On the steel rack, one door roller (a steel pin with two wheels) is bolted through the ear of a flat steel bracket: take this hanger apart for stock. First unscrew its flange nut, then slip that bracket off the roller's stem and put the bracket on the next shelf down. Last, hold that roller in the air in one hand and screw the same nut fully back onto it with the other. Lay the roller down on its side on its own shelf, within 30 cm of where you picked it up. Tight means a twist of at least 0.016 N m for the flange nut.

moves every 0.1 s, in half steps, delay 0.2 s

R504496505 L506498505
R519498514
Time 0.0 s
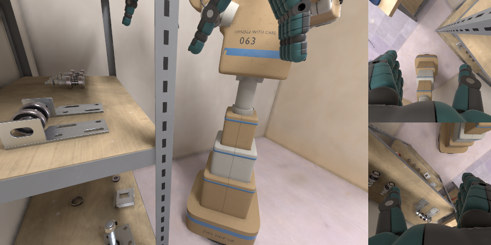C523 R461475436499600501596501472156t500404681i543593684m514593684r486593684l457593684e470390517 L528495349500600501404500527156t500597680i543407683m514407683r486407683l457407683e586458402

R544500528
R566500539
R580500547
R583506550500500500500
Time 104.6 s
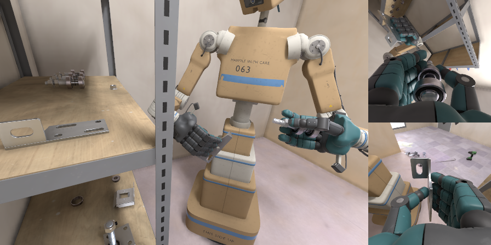C523 R528592413583554486485499401000t500486679i543512683m514512683r486512683l457512683e492567500 L588548379402492517490443418018t500526678i543482683m514482683r486482683l457483683e680564445

R433538542481472546500
R430534540481470546500
R428532539484468545500
R428532539485466544500
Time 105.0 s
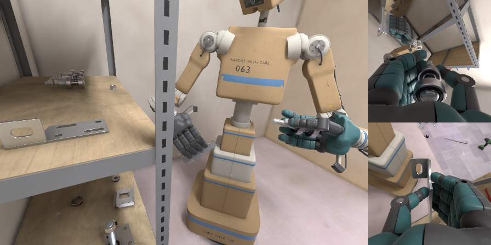C523 R513603422561578491509482402000t500486679i543512683m514512683r486512683l457512683e488565507 L588548379402492517490443418018t500526678i543482683m514482683r486482683l457483683e680564445

R427534538485466544500
R426536535485466544500
R426538535486466545500
R423542532488466546500
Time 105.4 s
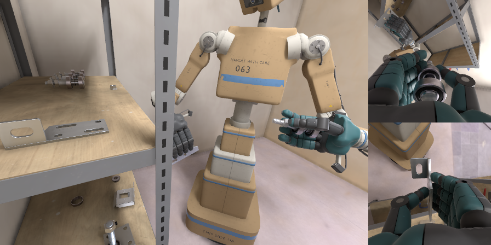C523 R497611430535593492541478411000t500486679i543512683m514512683r486512683l457512683e487564514 L588548379402492517490443418018t500526678i543482683m514482683r486482683l457483683e680564445

R423546532488466546500
R423546532490466547500
R421542536493468550500 Lt500491498m500505499r500505499
R422534537496470549500
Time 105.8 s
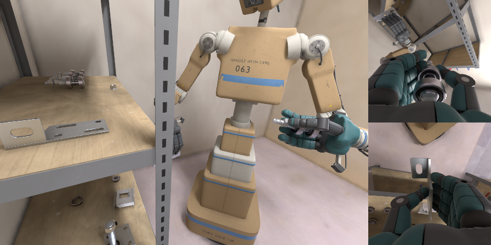C523 R480621437505599489568488428000t500486679i543512683m514512683r486512683l457512683e491565525 L588548379402492517490443418018t500526678i543482683m514482683r486482683l457483683e680564445

R427528540498468549500
R432522541500466550500
R437516540504466548500
R444510541507466548500
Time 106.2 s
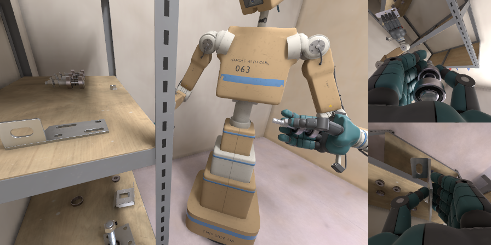C523 R462630445475595483585513449000t500486679i543512683m514512683r486512683l457512683e499565536 L588548379402492517490443418018t500526678i543482684m514482684r486482684l457482684e680564445

R450506537510464547500t500516493i500492497m500492497r500491496l500490496
R457504538514464545500
R463502532515462544500
R467502528517462540500
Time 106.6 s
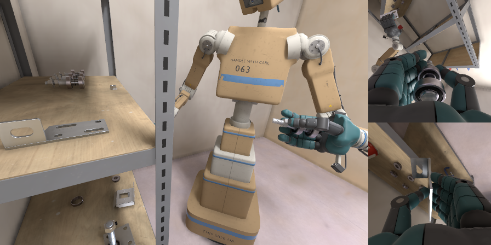C523 R449634454450584477586544474000t500486679i543512683m514512683r486512683l457512683e507564545 L588548379402492517490443418018t500526678i543482684m514482684r486482684l457482684e680564445

R468504519518460539500
R463508510520460537500
R448520493519464532500
R431528476514470525500
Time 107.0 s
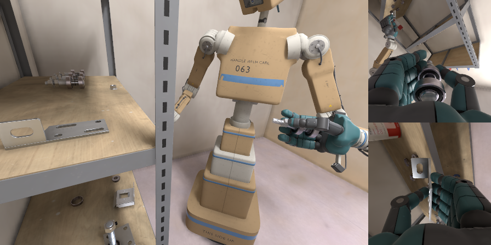C523 R440635459436570469572569507000t500486679i543512683m514512683r486512683l457512683e512562551 L588548379402492517490443418018t500526678i543482684m514482684r486482684l457482684e680564445

R431526468508482516500
R445522474
R463514480502500501500
R480508490
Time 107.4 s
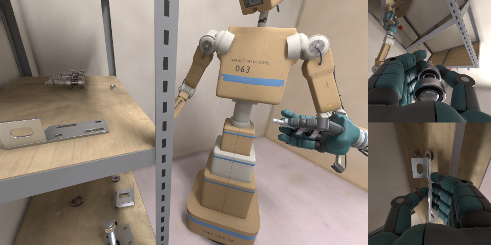C523 R426641455432562462555579529000t500486679i543512683m514512683r486512683l457512683e504563546 L588548379402492517490443418018t500526678i543482684m514482684r486482684l457482684e680564445

R491502496
hold
hold
hold
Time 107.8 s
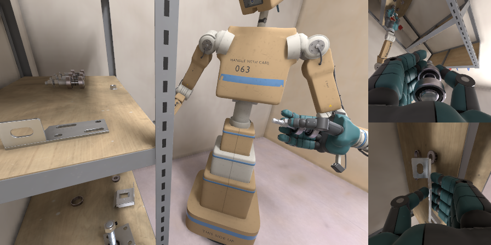C523 R420645453431562462554578530000t500486679i543512683m514512683r486512683l457512683e500564540 L588548379402492517490443418018t500526678i543482684m514482684r486482684l457482684e680564445

hold
R503494500499500502500
R504500495
R502510487
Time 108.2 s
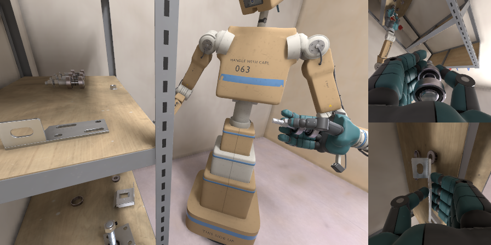C523 R420645452431562462554578530000t500486679i543512683m514512683r486512683l457512683e500564540 L588548379402492517490443418018t500526678i543482684m514482684r486482684l457482684e680564445

R500520483
R500524483
R501522488
R504516495
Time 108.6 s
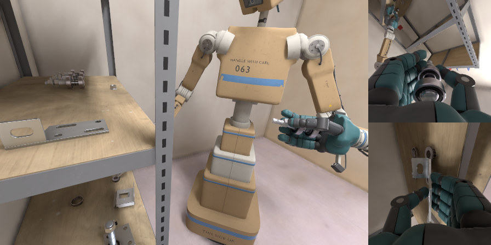C523 R420649449431562462554579530000t500486679i543512683m514512683r486512683l457512683e500565536 L588548379402492517490443418018t500526678i543482684m514482684r486482684l457482684e680564445

R503516502
R502516501
R500512500t500514495r500489496l500488495
hold
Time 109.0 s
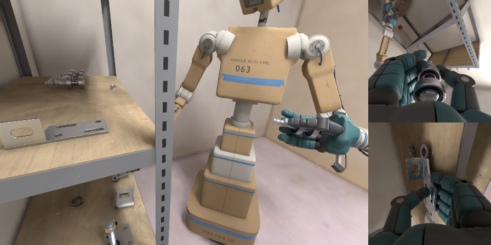C523 R420653448430561462553579530000t500487678i543513683m514513683r486513683l457513683e501567531 L588548379402492517490443418018t500526678i543482684m514482684r486482684l457482684e680564445

hold
R499494502
R500484503
R505480506
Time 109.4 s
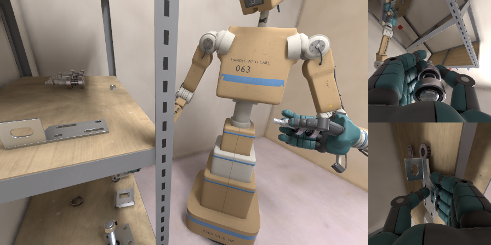C523 R420653448430561463553579530001t500487678i543513684m514513684r486513684l457514684e502568530 L588548379402492517491443418018t500526678i543482684m514482684r486482684l457482684e680564445

R512480511498496499500
R519486514498496499500
R522494514498496499500
R518502509
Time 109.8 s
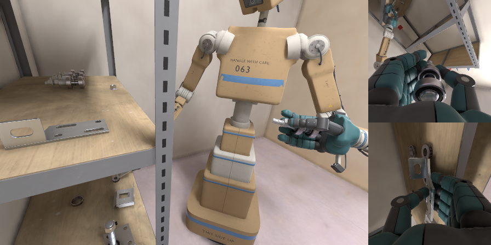C523 R421651449431561461553579531000t500487679i543513683m514513683r486513683l457513683e502567534 L588548379402492517490443418018t500526678i543482684m514482684r486482684l457482684e680564445

R511508506
R504508501
R503506500
hold
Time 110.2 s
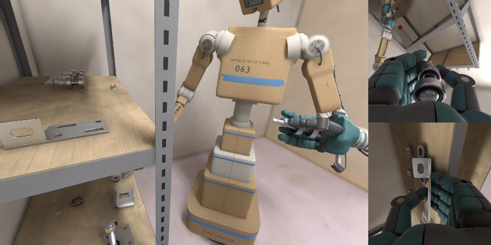C523 R424652451432562460553579532001t500486680i543512683m514512683r486512683l457512683e504567536 L588548379402492517490443418018t500526678i543482684m514482684r486482684l457482684e680564445

hold
R502498501498498499500
Lt500491497
hold
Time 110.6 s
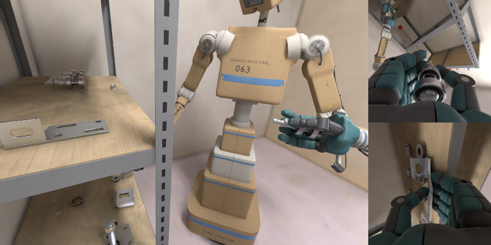C523 R425653451432561460553579532000t500486680i543512683m514512683r486512683l457512683e504567535 L588548379402492517490443418018t500526678i543482684m514482684r486482684l457482684e680564445

hold
R496496499
R491496496
R492496497
hold
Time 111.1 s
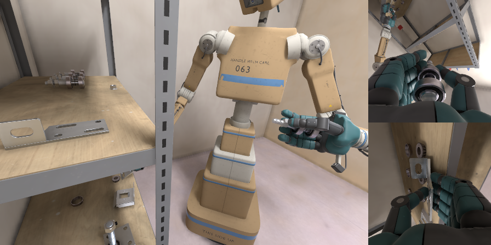C523 R424653451432562460553579532000t500486680i543512683m514512683r486512683l457512683e504567535 L588548379402492517490443418018t500526678i543482684m514482684r486482684l457482684e680564445

hold
Rt500512495i500495498m500495498r500492497l500491496
R500494503t500504499i500498500m500498500r500497499l500497499
R500492503t500499500i500501500m500501500r500501500l500501500
R503488502t500498500i500501500m500501500r500501500l500501500
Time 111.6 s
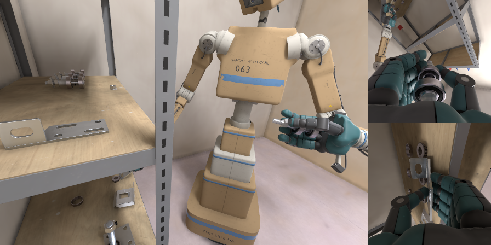C523 R423653450432562460553579532000t500486680i543512683m514512683r486512683l457512683e503567534 L588548379402492517490443418018t500526678i543482684m514482684r486482684l457482684e680564445

R508486506i500502499m500502499r500502499l500502499
R514484508t500497499i500502499m500502499r500502499l500502499
R517488510t500495500i500504500m500504500r500504500l500504500
R520492510t500494500m500505500r500505500l500505500
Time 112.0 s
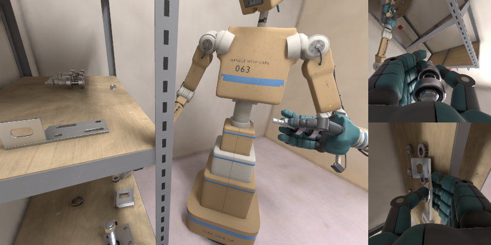C523 R424652451433562459553579532005t500484680i543515684m514515684r486515684l457515684e503566536 L588548379402492517490443418018t500526678i543482684m514482684r486482684l457482684e680564445

R520496513t500495501l500504500
R517496510i500501500r500501500l500503500
R511498506
Rm500499500
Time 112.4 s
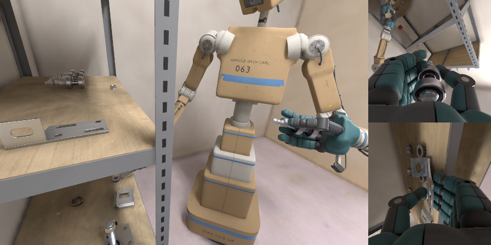C523 R428651453433562460553579532015t500480680i543520684m514520684r486520684l457520684e506566539 L588548379402492517490443418018t500526678i543482684m514482684r486482684l457482684e680564445

R502496501
Rt500499500r500498499l500500499
hold
R502496501t500496500i500501500m500502500r500500499l500503499
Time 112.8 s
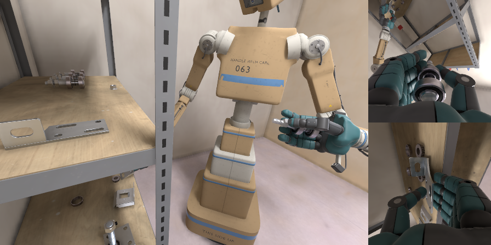C523 R429651453433562459553579532016t500479680i543521684m514521684r486521684l457521684e507566540 L588548379402492517490443418018t500526678i543482684m514482684r486482684l457482684e680564445

R505496504t500491500i500507500m500507500r500507499l500509499
R510498507t500486500i500513500m500513500r500510499l500512499
R512498507t500484500i500515500m500515500r500513499l500515498
R514498508r500516499l500518498
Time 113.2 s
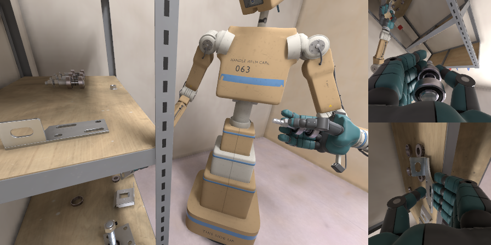C523 R429651454433562459553579532021t500476680i543523684m514523684r486523684l457523684e508566540 L588548379402492517490443418018t500526678i543482684m514482684r486482684l457482684e680564445

R514498508m500508500r500511499l500508500
R519500512m500502500r500503500l500502500
R525496514r500499500
R528488519500502500500
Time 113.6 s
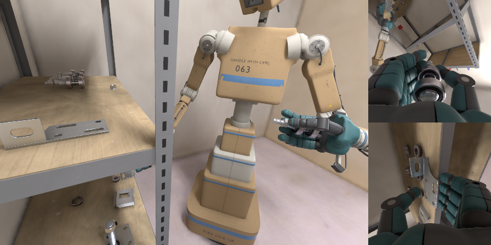C523 R432651455433562459553579532051t500462681i543539683m514539683r486539683l457539683e510566542 L588548379402492517490443418018t500526678i543482684m514482684r486482684l457482684e680564445

R526458522498508499500
R516426522496516495500
R493404512496530485500
R476398499498538473500
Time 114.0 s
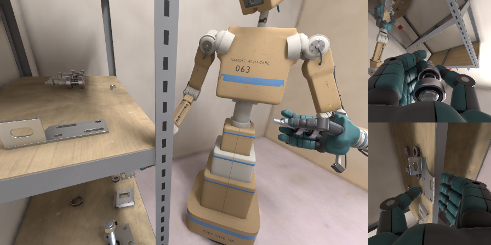C523 R438648459432562461554579530052t500460680i543538683m514538683r486538683l457538683e515565546 L588548379402492517490443418018t500526678i543482684m514482684r486482684l457482684e680564445

R479404484500538463500
R492418477506532455500
R512420477513522450500
R528416483520512447500
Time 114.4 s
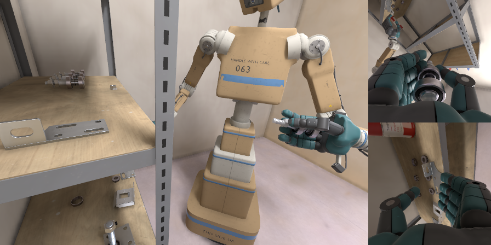C523 R435628459436573476573567513052t500460680i543538683m514538683r486538683l457538683e502560549 L588548379402492517491443418018t500526678i543482684m514482684r486482684l457482684e680564445

R538410499526506449500
R546400512530500450500
R552394524530498450500
R552388531530498450500
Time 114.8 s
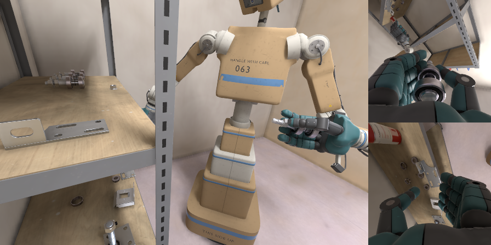C523 R441611456465594494593535509052t500460680i543538683m514538683r486538683l457538683e472545541 L588548379402492517490443418018t500526678i543482684m514482684r486482684l457482684e680564445

R550386530525502454500
R549382524522508457500
R545380514519514462500
R540376503515522464500
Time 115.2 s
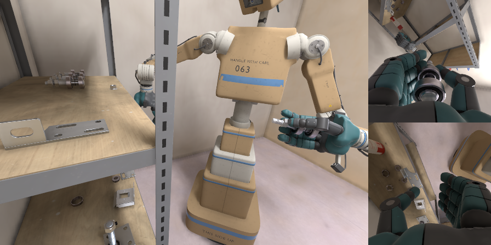C523 R452589461500599513599499513052t500460680i543538683m514538683r486538683l457538683e451517534 L588548379402492517491443418018t500526678i543482684m514482684r486482684l457482684e680564445

R532376487510528470500
R522376474507534478500
R503380460502540487500
R480386453501544498500
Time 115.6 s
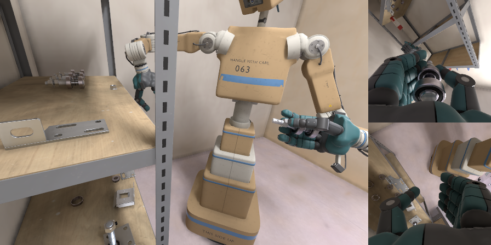C523 R461563460527594521596474496052t500460680i543538683m514538683r486538683l457538683e444489528 L588548379402492517491443418018t500526678i543482684m514482684r486482684l457482684e680564445

R452400451499548512500
R425416456496548522500
R406432465496546529500
R395444473498544533500
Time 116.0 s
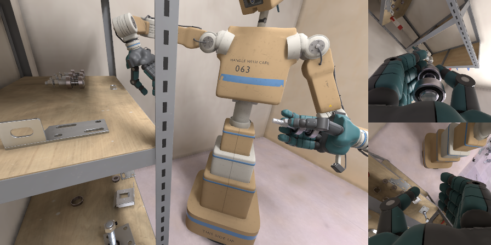C523 R457541449532594512590473466052t500460680i543538683m514538683r486538683l457538683e444471524 L588548379402492517491443418018t500526678i543482684m514482684r486482684l457482684e680564445

R389462484498542533500
R390478493496538532500
R409492501498528523500
R432502507498518516500
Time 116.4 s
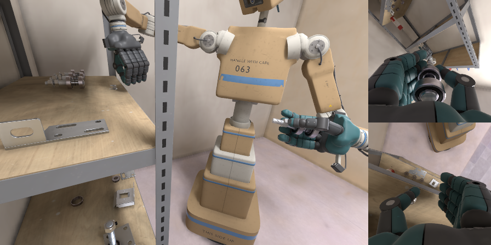C523 R434530442512599503579492439052t500460680i543538683m514538683r486538683l457538683e444471521 L588548379402492517490443418018t500526678i543482684m514482684r486482684l457482684e680564445

R464506508
R490500507
hold
R504494505
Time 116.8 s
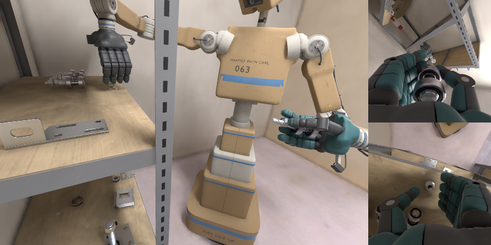C523 R419530442501600501569500428052t500460680i543538683m514538683r486538683l457538683e443475520 L588548379402492517490443418018t500526678i543482684m514482684r486482684l457482684e680564445

hold
R502498507t500503500i500498500m500498500r500498500l500498500
R504510505i500499500m500499500r500499500l500499500
R504520505t500509498i500497500m500497500r500497500l500497500
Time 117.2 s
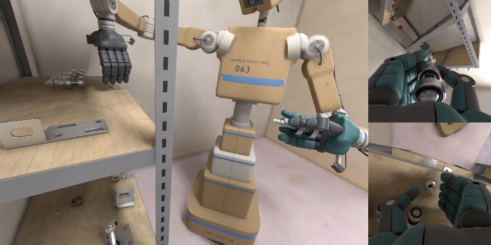C523 R419530442500600501569500428052t500460680i543538683m514538683r486538683l457538683e443475520 L588548379402492517490443418018t500526678i543482684m514482684r486482684l457482684e680564445

R504524505t500503500i500496500m500496500r500496500l500496500
R504518505t500507499i500497500m500497500r500497500l500497500
R504514505t500499500i500499500m500499500r500499500l500499500
R504512505i500499500m500499500r500499500l500499500
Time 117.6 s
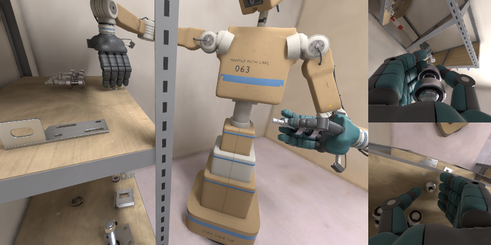C523 R418535442500600501569500428045t500465680i543535683m514535683r486535683l457535683e442477521 L588548379402492517490443418018t500526678i543482684m514482684r486482684l457482684e680564445

hold
hold
Rt500498501
Rt500498501
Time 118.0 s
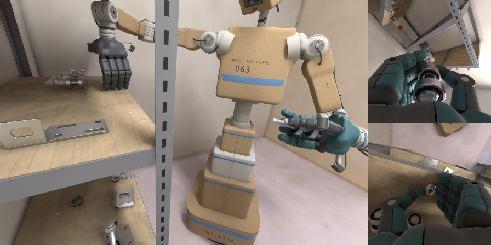C523 R418537442500600501569500428042t500465680i543533683m514533683r486533683l457533683e442479521 L588548379402492517490443418018t500526678i543482684m514482684r486482684l457482684e680564445

Rt500501501i500498500m500498500r500498500l500498500
Rt500507500i500493500m500493500r500493500l500493500
Rt500511500i500489500m500489500r500489500l500489500
Rt500511500i500489500m500489500r500489500l500489500
Rt500511500i500490500m500490500r500490500l500490500
Rt500504499i500499500m500499500r500499500l500499500
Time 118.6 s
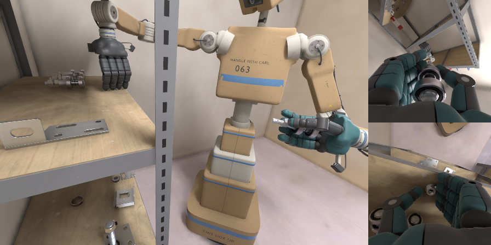C523 R418537442500600501569501428033t500468680i543527683m514527683r486527683l457527683e442479521 L588548379402492517490443418018t500526678i543482684m514482684r486482684l457482684e680564445

Rt500511497i500496499m500496499r500496499l500496499
Rt500518493i500494498m500494498r500494498l500494498
Rt500519492i500492497m500491497r500491497l500492497
Rt500517493i500492497m500491497r500491497l500492497
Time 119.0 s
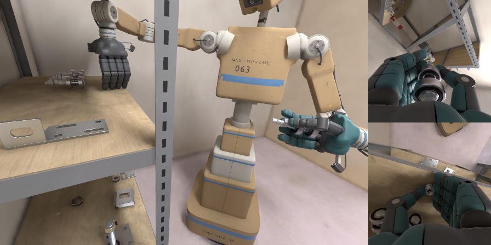C523 R418537442500600501569501428019t500476680i543521683m514521683r486521683l457521683e442479521 L588548379402492517490443418018t500526678i543482684m514482684r486482684l457482684e680564445

Rt500515494 Lt500490497m500505499r500505499
hold
hold
hold
hold
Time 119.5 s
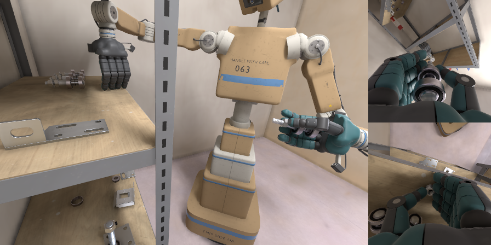C523 R418538442500600500569500428014t500480678i543519683m514519683r486519683l457519683e442479521 L588548379402492517490443418018t500526678i543482684m514482684r486482684l457482684e680564445

R507496508
R508496509
hold
hold
R504494505
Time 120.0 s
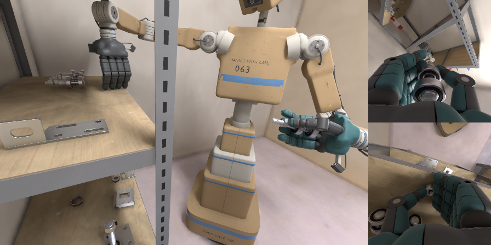C523 R419538443500600501569500428014t500480678i543519683m514519683r486519683l457519683e443477521 L588548379402492517490443418018t500526678i543482684m514482684r486482684l457482684e680564445

R504484505
R508470503498500499500
R530464497496496495500
R553468490497490490500
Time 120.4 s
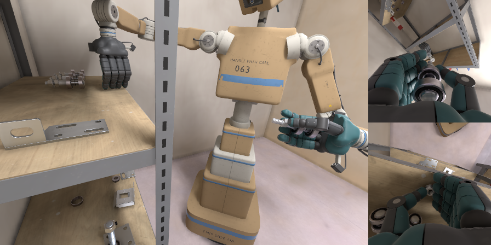C523 R419536442500600500569500428014t500480678i543519683m514519683r486519683l457519683e443477521 L588548379402492517490443418018t500526678i543482684m514482684r486482684l457482684e680564445

R580482483496484485500
R600496477496478479500
R607504478494476478500
R611504479494474478500
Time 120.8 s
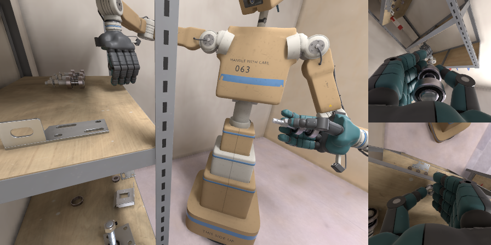C523 R432531438509600498575492434014t500480678i543519683m514519683r486519683l457519683e443476520 L588548379402492517490443418018t500526678i543482684m514482684r486482684l457482684e680564445

R612502484494472478500
R615500487494470478500
R614500491494470478500
R613502493493468480500
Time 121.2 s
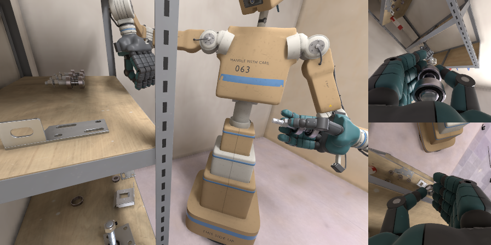C523 R456533433526597498584477451014t500480678i543519683m514519683r486519683l457519683e441487515 L588548379402492517490443418018t500526678i543482684m514482684r486482684l457482684e680564445

R614502495492466481500t500514496m500490497r500490497
R615502497490466480500
R616506499487464480500
R614508498484464481500
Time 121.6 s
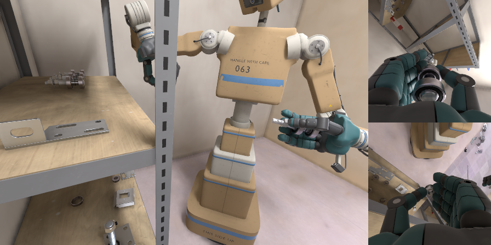C523 R480534431539592501589462474014t500479678i543519683m514519683r486519683l457519683e442501507 L588548379402492517490443418018t500526678i543482684m514482684r486482684l457482684e680564445

R612512494483466480500
R610516490480468477500
R609520485475472476500
R604524478474478475500
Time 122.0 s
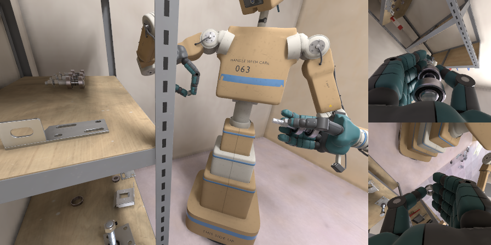C523 R505537429552586502586448502014t500479679i543518683m514518683r486518683l457518683e447519496 L588548379402492517490443418018t500526678i543482684m514482684r486482684l457482684e680564445

R601526469473484472500
R599528462472488471500
R593528453470494470500
R589528445468498469500
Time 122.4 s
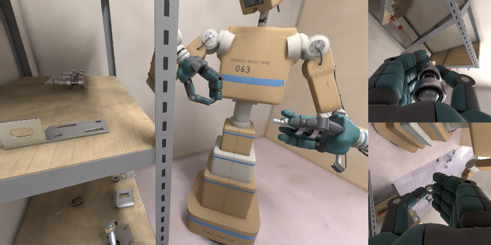C523 R528543423567574496572436527014t500479679i543518683m514518683r486518683l457518683e463542487 L588548379402492517490443418018t500526678i543482684m514482684r486482684l457482684e680564445

R581532436467498468500
R573536432467496468500
R556534435467490468500
R538526439465484466500
